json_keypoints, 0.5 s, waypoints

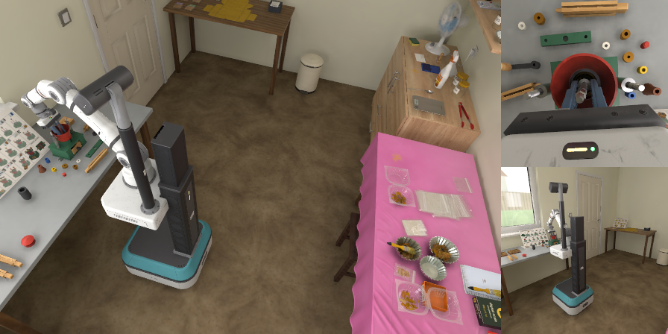R 611 -138 131, -38 0 -93, 0 100 0, 21. Base. Camera -667 831 1441, 12 -63 -77, -96 -27 7
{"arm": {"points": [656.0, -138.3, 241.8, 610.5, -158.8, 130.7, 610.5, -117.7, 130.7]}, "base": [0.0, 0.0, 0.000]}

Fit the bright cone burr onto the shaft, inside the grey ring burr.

{"arm": {"points": [656.8, -138.0, 239.3, 611.0, -166.2, 128.4, 611.0, -110.1, 128.4]}, "base": [0.1, 0.0, 0.000]}
